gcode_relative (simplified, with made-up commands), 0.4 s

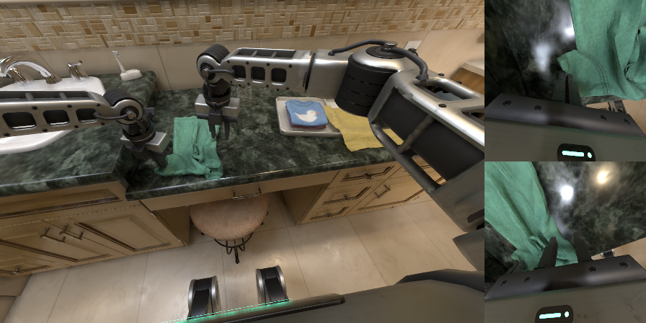R 525 2 81, 8 4 -100, -24 -97 -6, 31. L 485 194 20, 6 -2 -100, -35 -94 0, 3. Base. Head -8 50. Camera 116 -11 429, 64 -9 -77, -14 -99 0

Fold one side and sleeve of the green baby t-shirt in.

T1 G91 G1 X-6.0 Y13.6 Z-10.7 A-2.8 B-1.1 C10.1 S34.4
T2 G91 G1 X0.0 Y0.0 Z0.0 A0.0 B0.0 C0.0 S1.4
